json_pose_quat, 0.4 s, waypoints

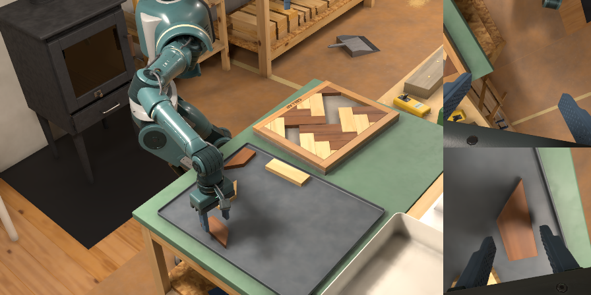R 66 -770 47, 0 0 -100, -86 -51 0, 56. L 417 -6 300, 0 0 -100, 0 100 0, 110. Base. Camera 46 -1815 1125, 4 78 -62, 99 -12 -9
{"right": {"position": [0.066, -0.770, 0.047], "rotation": [0.001, 0.870, -0.493, 0.000], "gripper": 0.056}, "left": {"position": [0.417, -0.006, 0.300], "rotation": [0.000, -0.001, 1.000, 0.000], "gripper": 0.110}, "base": [0.000, 0.000, 0.000]}

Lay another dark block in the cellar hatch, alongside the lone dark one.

{"right": {"position": [0.068, -0.770, 0.029]}, "base": [-0.001, 0.000, 0.001]}
